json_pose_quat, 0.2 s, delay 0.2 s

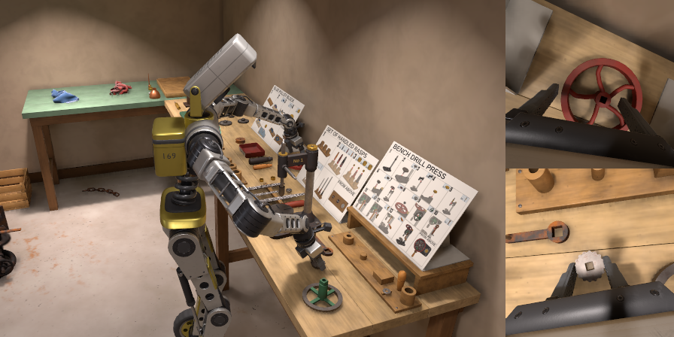R 428 -284 17, 42 15 -89, 33 -94 0, 48. L 547 559 50, 33 13 -94, 38 -93 0, 110. Base. Camera 14 -1520 1005, 13 89 -44, 99 -14 1
{"right": {"position": [0.428, -0.284, 0.017], "rotation": [0.038, -0.959, -0.163, -0.227], "gripper": 0.048}, "left": {"position": [0.547, 0.559, 0.050], "rotation": [0.035, -0.965, -0.190, -0.175], "gripper": 0.110}, "base": [0.000, 0.000, 0.000]}

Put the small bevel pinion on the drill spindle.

{"right": {"position": [0.427, -0.283, 0.044], "rotation": [0.039, -0.957, -0.181, -0.226], "gripper": 0.038}}
